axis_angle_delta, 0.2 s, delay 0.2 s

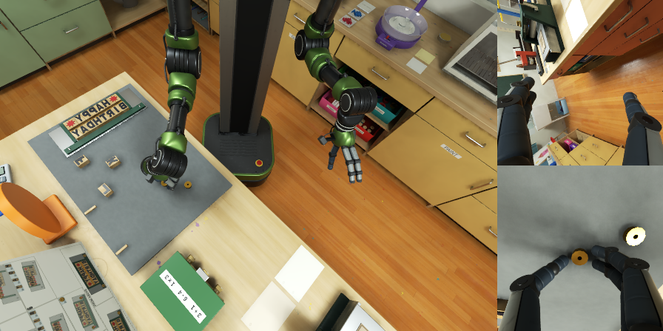R 489 -305 28, 0 0 -100, 38 92 0, 34, tips 0 -26 145, 12 25 147, -12 25 147. L 495 295 176, 77 14 -62, -61 -9 -78, 126, tips 0 75 145, 12 -74 147, -12 -74 147. Base. Camera 793 -92 869, -41 10 -91, 2 99 10

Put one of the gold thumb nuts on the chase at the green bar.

right position: 0.0 -0.1 -0.4; rotation: -0.02 -0.98 0.18 0.1; gripper: 3.2; thumb: 0.0 0.2 0.0; index: 0.0 -0.3 0.0; middle: 0.0 -0.2 0.0
left position: 0.0 0.0 0.0; rotation: 0.92 -0.40 0.03 0.1; index: 0.0 0.0 0.0; middle: 0.0 0.0 0.0
base: 0.0 0.0 0.0
